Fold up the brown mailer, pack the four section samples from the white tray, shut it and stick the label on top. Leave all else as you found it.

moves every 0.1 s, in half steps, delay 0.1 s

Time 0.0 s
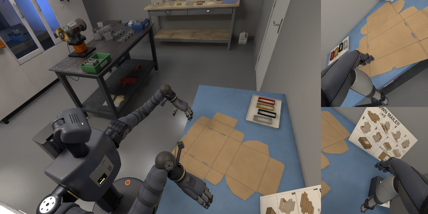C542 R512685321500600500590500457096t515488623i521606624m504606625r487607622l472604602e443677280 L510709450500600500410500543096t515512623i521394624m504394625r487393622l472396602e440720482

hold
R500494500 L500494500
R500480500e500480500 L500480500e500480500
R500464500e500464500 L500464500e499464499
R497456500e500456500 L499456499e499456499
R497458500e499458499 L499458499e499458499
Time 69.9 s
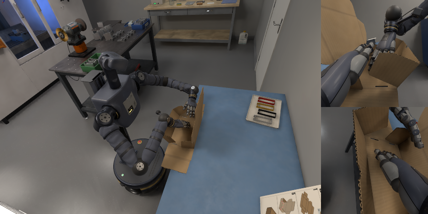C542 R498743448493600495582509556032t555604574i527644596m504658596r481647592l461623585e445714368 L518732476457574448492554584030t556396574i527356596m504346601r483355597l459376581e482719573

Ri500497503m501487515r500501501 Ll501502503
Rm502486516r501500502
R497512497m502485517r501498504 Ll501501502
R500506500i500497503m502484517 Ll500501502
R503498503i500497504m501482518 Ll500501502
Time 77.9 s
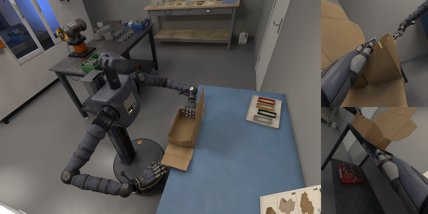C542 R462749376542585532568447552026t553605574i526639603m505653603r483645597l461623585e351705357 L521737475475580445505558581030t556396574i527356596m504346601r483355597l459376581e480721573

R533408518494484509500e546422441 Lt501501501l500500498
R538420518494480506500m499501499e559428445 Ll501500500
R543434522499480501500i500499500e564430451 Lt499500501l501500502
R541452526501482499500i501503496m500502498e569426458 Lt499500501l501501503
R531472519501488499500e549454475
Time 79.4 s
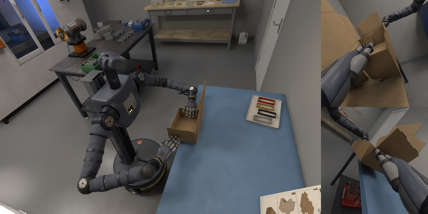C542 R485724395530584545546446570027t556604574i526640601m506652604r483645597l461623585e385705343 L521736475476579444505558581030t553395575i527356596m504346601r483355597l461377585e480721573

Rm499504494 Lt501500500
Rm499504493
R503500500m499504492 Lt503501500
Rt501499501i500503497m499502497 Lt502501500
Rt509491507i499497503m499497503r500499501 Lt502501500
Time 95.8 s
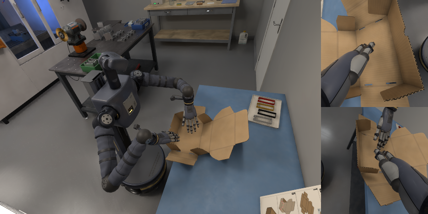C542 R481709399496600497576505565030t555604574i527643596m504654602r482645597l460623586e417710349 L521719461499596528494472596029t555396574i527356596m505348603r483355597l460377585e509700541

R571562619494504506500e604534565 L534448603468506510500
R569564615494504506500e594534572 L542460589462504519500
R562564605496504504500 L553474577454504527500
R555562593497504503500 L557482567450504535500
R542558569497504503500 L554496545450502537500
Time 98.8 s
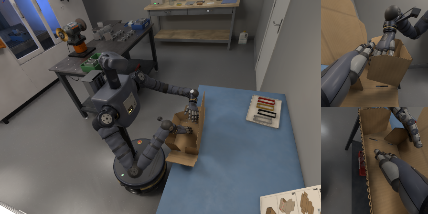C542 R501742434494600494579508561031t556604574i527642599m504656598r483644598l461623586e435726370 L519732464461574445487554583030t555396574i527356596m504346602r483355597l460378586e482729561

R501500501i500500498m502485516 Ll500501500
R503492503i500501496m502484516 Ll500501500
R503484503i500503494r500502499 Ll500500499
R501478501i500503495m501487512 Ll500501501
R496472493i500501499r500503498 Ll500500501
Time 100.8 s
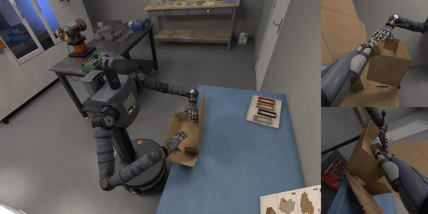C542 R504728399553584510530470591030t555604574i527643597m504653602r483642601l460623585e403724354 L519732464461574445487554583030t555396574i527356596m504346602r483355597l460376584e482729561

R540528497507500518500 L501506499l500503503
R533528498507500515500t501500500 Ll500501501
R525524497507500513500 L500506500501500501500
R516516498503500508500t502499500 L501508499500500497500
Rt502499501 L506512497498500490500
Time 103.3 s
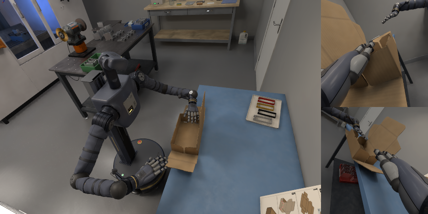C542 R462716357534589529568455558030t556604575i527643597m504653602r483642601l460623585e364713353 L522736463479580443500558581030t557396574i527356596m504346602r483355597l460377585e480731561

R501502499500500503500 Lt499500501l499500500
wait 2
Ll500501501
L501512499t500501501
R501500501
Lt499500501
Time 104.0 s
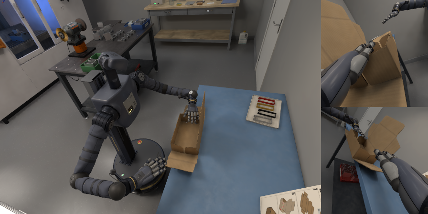C542 R462716357533590529568456559030t556604575i527643597m504653602r483642601l460623585e364713353 L522736463479580443500558581030t556396574i527356596m504346602r483355597l460377585e480731561

Lt499500501
Ll500501501
hold
hold
R492524465 Ll500501501
R485552435 Lt498500501
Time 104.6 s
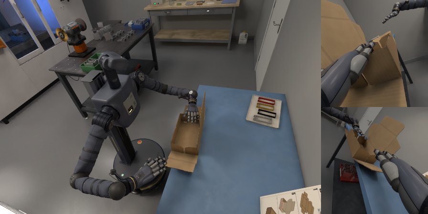C542 R462716357533590529568456558030t556604575i527643597m504653602r483642601l460623585e364713353 L522736463479580443500558581030t556396574i527356596m504346602r483355597l460377585e480731561

R494584455 Ll500501502
R508602489e502528518 Ll500501502
R520598511e506528517 Ll500501501
R527580521e511528514 Ll499501501
R539546543e513522510 Lt500501501
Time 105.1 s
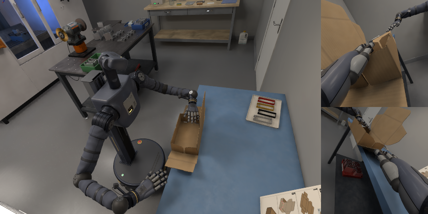C542 R462740350533590529568456558030t556604575i527643597m504653602r483642601l461623585e366720358 L523736463479580443500558581030t554396574i527356596m504346602r483355597l460377585e480731561

R548512563
R540484556500496497500
R529466536503492497500
R524454521503488497500 Lt502501501l500502502
R526446517504484496500
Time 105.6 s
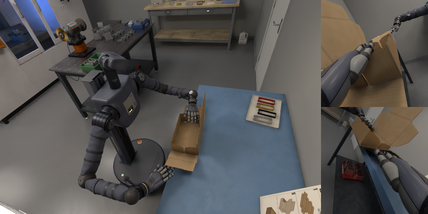C542 R471740362533589530566455560030t556604575i527643597m504653602r483642601l461623585e370722357 L523736463479580443500558581030t554396575i527356596m504346602r483355597l460377584e480731561

R531450522504482496500
R537458531503480497500 Lt500500501
R544464535503482497500m500499501
R547468538506484497500
R546478542507484496500 Lt502501500
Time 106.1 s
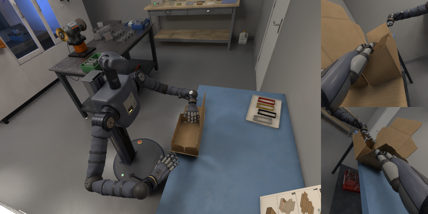C542 R482727370530587539552451570029t556604575i527643597m504652603r483642601l461623585e387720351 L523736463479580443500558581030t555396575i527356596m504346602r483355597l460377585e480731561

R543486545507486496500m500500501
R540490542506488497500 Lt502500500
R533494535506492497500m501501500
R520498522503496497500m501502498
Lt501501500
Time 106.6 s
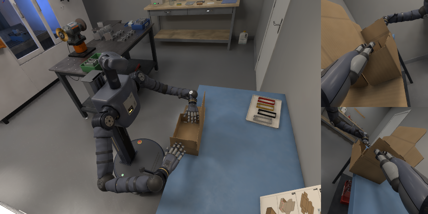C542 R492724381527584547543446572029t556604575i527643597m505652604r483642601l461623585e400723353 L523736463479580443500558581030t556396574i527356596m504346602r483355597l460377585e480731561

Rm500500499 Lt501500500
Rm500501499 Lt501500500
Rm499502498 Ll499500501
Rm499501499r500502498 Lt500500501
Rt512491505i499495506 Lt501501501
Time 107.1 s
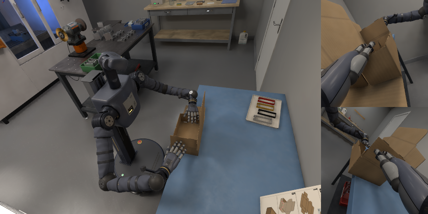C542 R492723382528584547542445572030t556604575i527643597m504654602r483642601l461623585e399723354 L523736463479580443500558581030t557396574i527356596m504346602r483355597l460376584e480731561

Rt523465521i497488512m500487511r501496504l501499502 Lt499500501l499501501
Rt513435539i495473522m500473519r502486512l503496505 Lt498500501l499502502
Rt477414544i496472519m500461520r504472519l507490510 Lt499500501l499503503
Rt445418530m500471511r503475515l510484514
Rt449445512i499490505m500480505r502483508 Ll499502502
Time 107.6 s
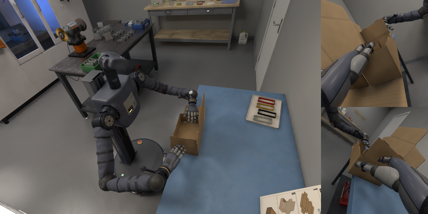C542 R492723382528584547542446572073t562530620i522615620m504621622r486623616l466616593e399723354 L523736463480580443501559581030t556396575i527356596m504346602r483355597l460377585e480731561

Rt469476501i499493504m500490502r501490504l504492506 Lt501500500l499501500
Rt490488497r501493502l501496503
Rt493494498 Lt501500500
R504498501t495505500i500494502m500494500r500492500l501495503
R509490506500498500500t496512501i500488501m500488500r500487500l501491505 Ll499501499
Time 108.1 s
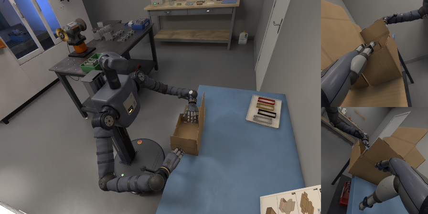C542 R492723382528584547542446572096t518489623i521604625m504606625r488607622l471604602e400723353 L523736463480580443501558581031t558397575i527356596m504346602r483355597l460378586e480731561

R513484510501496499500t499514501m500488500r500488500 Lt499500500l499501499
R516480510503494500500t500511500i500491499m500488500r500488500l501491504 Lt498499500l499501499
R517476511503494500500t500510500i500492499m500488500r500488500l501490503 Ll499500498
R520474514501496499500t500501500i501500500m500499500r500494500l501494502 Ll498499497
R520474517501496499500t500513499i500493500m500496499r500495500l500494501 Ll498499496
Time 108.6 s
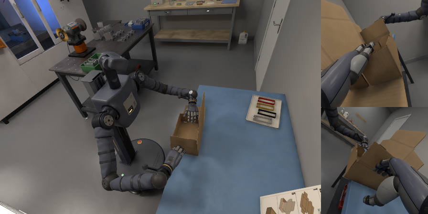C542 R495718384526583549539444573065t515508625i521588625m504587625r488587622l473589609e406722353 L523736463480580443501558581030t556396574i527356596m504346602r483355597l460377586e480731561

R520474517503494500500t500503500i500495500m500496500r500497500 Ll498498496
R520476517503494500500i500496500m500495500 Ll499499496
R519480518500494500500t500504500i500497500 Ll499498495
R519482521500494500500t500498500i500499500m500499500 L500512500t500501500l499498495
R517486522501494499500 Ll499498495
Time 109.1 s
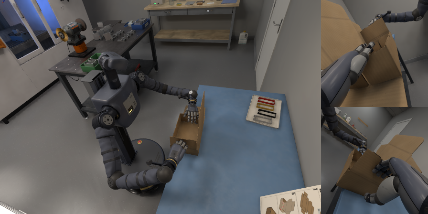C542 R500711389524582552535443575054t515514625i521583625m504583625r488584622l472585609e415720354 L522736463480580443501558581030t555396574i527356596m504346602r483355597l459374582e480731561

R516494527501494499500 Lt500501500l499498495
R516500535500496500500m499501500 Lt499500501l499498495
R515506542500496500500 Lt500500501l498498495
R516510546500496500500m500501500 Ll498499495
R516514544499496501500i500503500 Lt500500501
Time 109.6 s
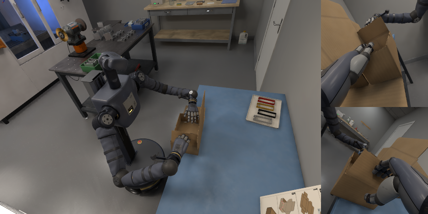C542 R504710398522582553531442576056t515511625i521580625m504583625r488584622l472585609e421722358 L522736463479580443500558581029t554395574i527356596m504346602r483355597l459372578e480731561

R515520537496496501500i500505500e513502507 Lt500501501l499499496
R510526527492498503500i500505500 Lt502501501l501502503
R506532520485498504500i500506500 Ll502504508
R507538518473498510500 Ll503507511
R507542518455496518500 Lt501501501l502504507
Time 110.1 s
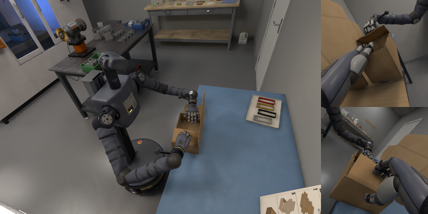C542 R507717406517587546530451582059t515511625i521584625m504584625r488584622l472585609e425721359 L522737463478580443500558582030t556396574i527356596m504346602r483355597l459374580e480731561

R507542515439496522500i500499501 Lt501501501
R506540511439498522500i500498500 Ll500502503
R506532506451500516500m500499501 Lt500501501
R503518500473500507500m500498501 Ll500502503
R501506499492500503500i500499500 Lt499500500l500502503
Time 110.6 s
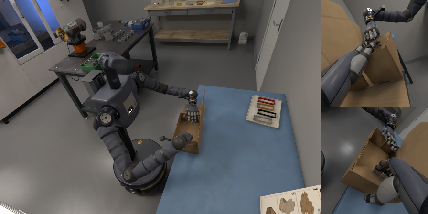C542 R507727407501600501533499595059t515510625i521584625m504584625r488584622l472585609e436712358 L523736463479580443500558581031t557397575i527356596m504346602r483355597l460377585e480731561

Lt499500500
Rm500498500
Lt501500499l500503503
R503506500t500504500i500495500m500499500r500495500l500496500 Lt502500499l500503504
R504512501500496500500 Lt503500499l500503503
R509520503500490500500t500504500i501500500r500495500l500496500 Ll500501501
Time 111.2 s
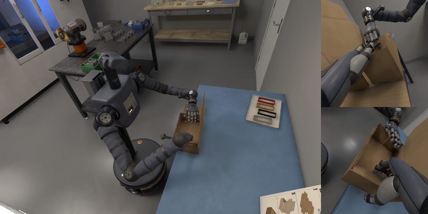C542 R507728407500600500532500595055t515512625i521581625m504583626r488581622l472583609e436712359 L523736463480580443501558581030t556397574i527356596m504346602r483355597l460378586e480731561

R513524504500488500500t500504500i500502500r500495500l500496500 Lt499500500l500502502
R513524504500490500500t500504500m500501500r500495500l500496500 Ll500501500
R509520503500492500500t500504500r500501500l500496500 Lt497499501l500501500
R504514501500494500500t500504500r500502500l500496500
R503508500t500504500l500496500 Lt498500501
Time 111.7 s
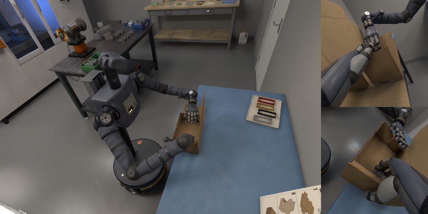C542 R510733408500600500524499597051t515517625i521582625m504583626r488578622l472577609e438713361 L523737463479580443501558581030t556396574i527356596m504346602r483355597l460379586e480731561

R503506497t500505499i500496500m500498499r500499500l500503500 Lt499500500l499499500
R501506496t501520495i500488499m500493499r500497500
R500504494t502533489i500480497m500490498r500495499 Lt499500500l500500501
R498502493t503536487i499480496m500490498r500495499 Lt500500501
R499500496t503532488i499481496m500489498r500495499l500499500 Lt501500501
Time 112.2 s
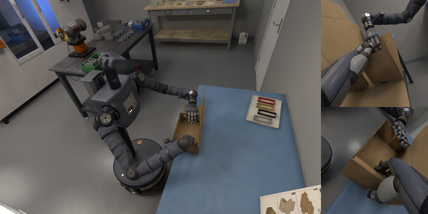C542 R510734407500600500523500597025t516533621i521571624m504576624r488575621l472579609e437713361 L523736463479580443501558581030t554396574i527356596m504346602r483355597l460376584e480731561

R500498497t502520492i500484496m500491499r500496500l500493500 Lt500500501
R501498499t501514495i500486496m500492499r500497500l500491500
R501498496t501514494i500483495m500493499r500497500l500491500 Lt499500500
R498496493501500499500t501516493i499482494m500494499r500497500l500494500 Lt501501500
R498496490503500500500t501517492i499481493m500494498r500497500l500495500 Lt500501500
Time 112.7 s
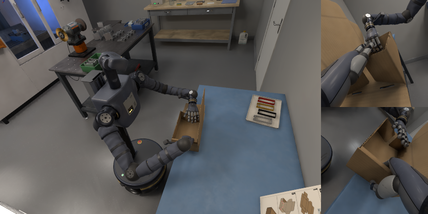C542 R509734406500600501523499597004t517545619i521564624m504565623r488569621l472570610e436713360 L523736463480580443500558581030t555396575i527356596m504346602r483355597l460376584e480731561

R498498490506500500500t501518492i499480493m500493498r500497500 Lt501500500
R498498490r500497500l501497500 Lt501500500
R498498490503500500500i500479493m501492498r500497500
R498498493503500500500t502519491i500478492m501491497r500497500l500498500 Lt499500500
Rr500497500
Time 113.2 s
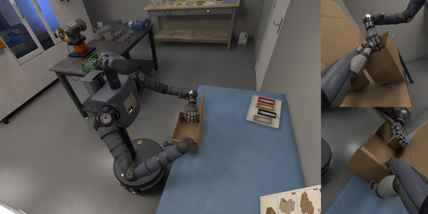C542 R509734404501600504523496597004t516546620i520564624m504564624r488565621l473565610e435714359 L523736463480580443501558581030t555396574i527356596m504346602r483355597l460376584e480731561

hold
R501500496t502520490i501477491m500490496r500497499l500498500 Lt499500501l499502501
Lt501500501
Ll499502502
Ll499501501
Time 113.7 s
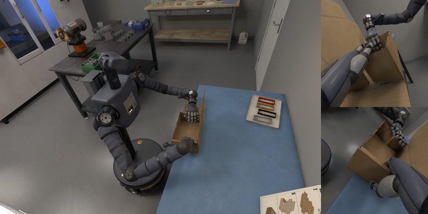C542 R509734403501600505523495597003t517545621i521563625m504563624r488563620l472563610e435714359 L522737463479580443501558581029t555396574i527356596m504346602r483355597l460378585e480731561

Lt499500500
R500504500496500501500 Lt500501500l499502502
R500506500490500502500t500521490m501490496r500498500 Ll499502503
R500506500487500502500 Lt501501501
R500508500487500502500 Ll499501502
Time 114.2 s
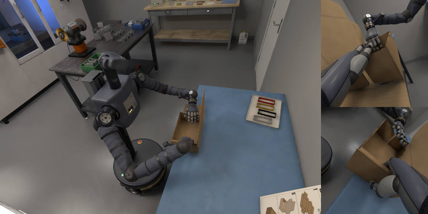C542 R509734403500600501523499597003t517544621i522563625m504562624r488562620l472562610e435713359 L523736463479580443500558581029t553395574i527356596m504346602r483355597l460378586e480731561

R501510501489500503500m500490495r500497499 Lt502501501l499501500
R501510499490500504500 Lt501500500l500501500
R501514499492500503500
R501514499492500503500 Ll500501501
Lt502501500
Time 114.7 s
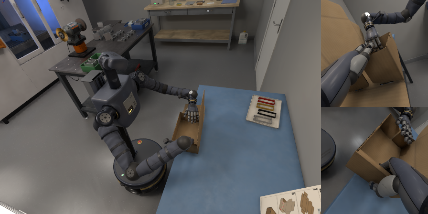C542 R509735404499600491523509597004t516543622i522562625m504561623r487561620l472562610e438712360 L522736463479580443500558581029t554395574i527356596m504346602r483355597l460378586e480731561

hold
hold
R501520496 Lt500501501
R500524497 Lt500500501
R500530497496500501500 Ll500500501
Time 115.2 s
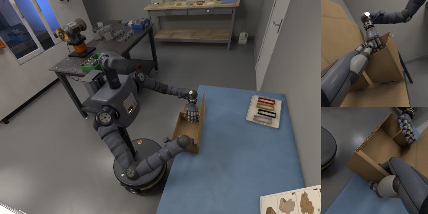C542 R509735404499600490523510597003t516543622i522561624m504561623r487561620l472562610e438712360 L522736463479580443500558581029t554396574i527356596m504346602r483355597l460379586e480731561

R501532496t503528484i499483494m501494499
R501532496 Lt502501500l500499500
Lt502502500l500499499
Lt502501500l500499499
Ll500501501
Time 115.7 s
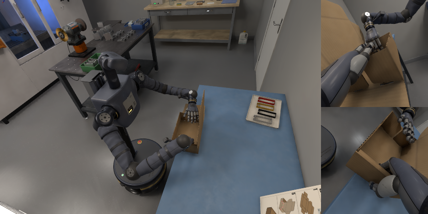C542 R509736404499599489523510597003t517543622i522561624m505561623r487560620l472562610e438712360 L522736463479580443501558581030t555396574i527356596m504346602r483355597l460376584e480731561

Lt501500500
R500528497499500504500 L501510496l500501501
R500520494506500503500 L501496496e504492504
R500512494510500501500 L503484497t500501501
R500504494513500498500 L503476497l500501501
R500498494513500498500 L499476507500498500500t500499500
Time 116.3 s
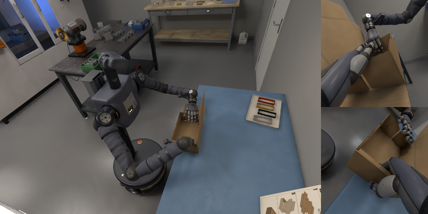C542 R509735404500600497523503597004t517543622i522562625m505562624r487561620l472562610e436713360 L522733463478580444500558582031t556397575i527356596m504346602r483355597l460377585e481729562

Rt503529484i498480492m500491496r501497500l500499500 L491482535496490496500
R500498500503500500500 L480490567493480490500e437488579
R497498503l500498500 L474498587490474487500e416476600
Rr500496499 L474502592491472486500t501500500e401474596
L476504591491470486500t500500501e388482575
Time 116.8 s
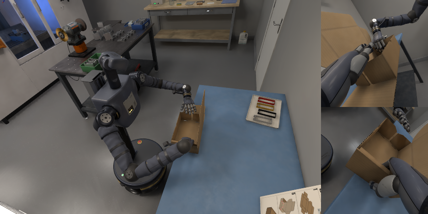C542 R509735403500600500523500597003t517544622i521562625m504562624r488561621l472560610e435713359 L518731480497577436490563577030t556396574i527356596m504346602r483355597l460377585e464725582

L474504592489470486500e371502547
L474506592489472486500t501500500e366514523
L484506565494480492500t499500500
L496504527500492497500t499500500
Lt498499500
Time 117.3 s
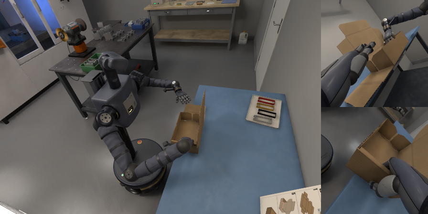C542 R508735403500600500523500597003t517544622i521562625m504561624r488561621l472560610e435713359 L514731499518572433482570569031t557397574i527356596m504346602r483355597l460377585e438726589

Lt500499500
L500500500500500500500
hold
R499500501
R499500501 L500500500
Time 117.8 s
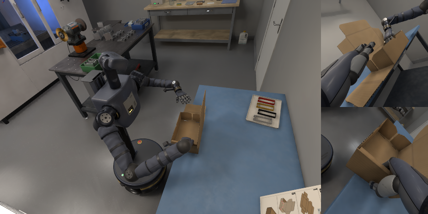C542 R509735403500600500523500597003t517544622i521562625m504561624r488560621l472560610e435713359 L514731499518572433482569570030t556396574i527356596m504346602r483355597l460377585e438726589

Lt499500500
hold
hold
Rr500496498 L502516547504500501500
L504534596509500503500
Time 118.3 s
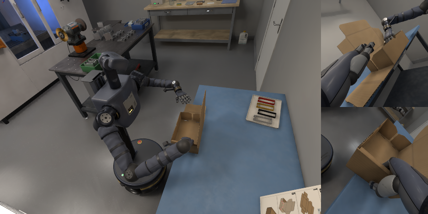C542 R508735403500600500523500597003t517544622i521562625m504561624r488560621l472560610e435713359 L514731500517572433482569570030t555396574i527356596m504346602r483355597l460377585e438726589

L503544623513500504500
L507548630513500504500e472480515
L507554616513500504500e485482513
L507558593513500504500e496490507
L508566564511498503500e503500500
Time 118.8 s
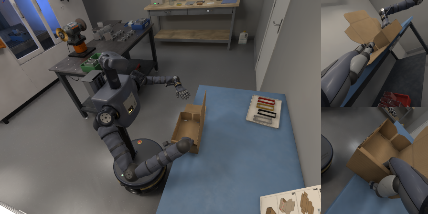C542 R508735403500600500523500597003t517544622i521562625m504561624r487560621l472560610e435713359 L516746534515580442479560577030t555396574i527356596m504346602r483355597l460377585e430722592

L509572537509498503500e507508496
L507568518506498503500e508512491
L506556508504498501500
L504534490
L504514470
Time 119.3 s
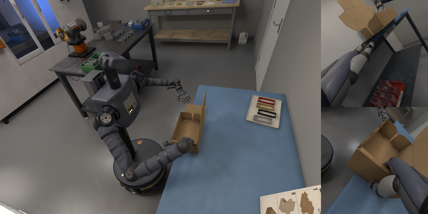C542 R508735404500600500523500597003t517544622i521562625m504561624r487560621l472560610e435713359 L518762538515583446477556579030t555396574i527356596m504346602r483355597l460377585e432726589

L502504455
L501496445
Rt502528484 L501458445503502500500e509488511
L502418449506504500500e520466528
L505402458507508501500e537454533
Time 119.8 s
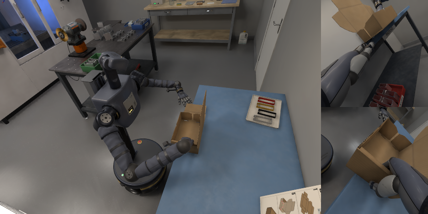C542 R508735403500600500523500597003t517544622i521562625m504561624r487560621l472560610e435713359 L519754525514584448478554581030t555396574i527356596m504347602r483355597l460377585e435724591

L509404467509512503500m500499498e553448532
L515412470510516501500m501499498
L518422467510518501500
L516438460504518501500m501499499
Rt502530483m500493498r500499500 L515452453497518500500
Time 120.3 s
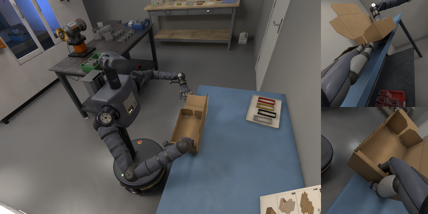C542 R508735403500600501523499597004t517542622i521562625m504560624r487559620l472560610e435713359 L522733516506589454488547588030t555396574i527356596m504347602r483355597l460377585e448712596

L515462447494518500500
L515470445493518499500
Rt502532482i499482493 L513478440493516499500m500499498
Rm501494498r501498500 L510484438492514500500
L506490442492512500500m500497496
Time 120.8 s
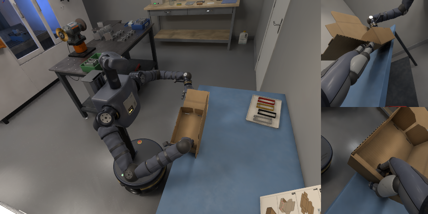C542 R508735403501600502523498597005t517542623i521561625m504560624r487558620l472560610e435713359 L525725501498586449503551586028t555396574i527357597m504349604r483355597l460377585e466711591

R499502501 L504492450493510499500
L501494470m501495495
hold
hold
L500500500
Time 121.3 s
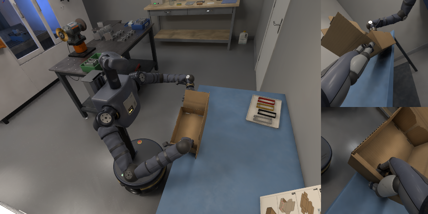C542 R508735403501600502523498597005t517542623i521562625m504560624r488557620l472560610e435714359 L526723493495584446508554584029t555396574i527356597m505348603r483355597l460377585e473716584

L500502506500498500500m500496496
L493514533503492500500e471482530
L487526562506484500500
L484534579508480500500m499497496
R499498501496500501500 L486538584510480501500m500498497
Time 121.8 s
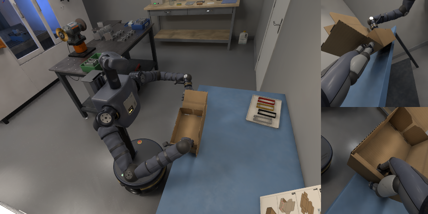C542 R508735403500600501523499597004t517542623i521561624m505560624r488558621l472560610e435714359 L525727502500586448500552586031t555396574i527356597m505345600r483355597l460377585e466712590

R501500501494500503500 L490542579510480501500
R501500501492500503500 L492544571510480501500
R501500504486500503500t501530482r500496499 L494542561508482500500m500500499
R502498507480500506500 L496536550507484501500m500499498
R503498508477500509500 L499520530504490501500m500499498
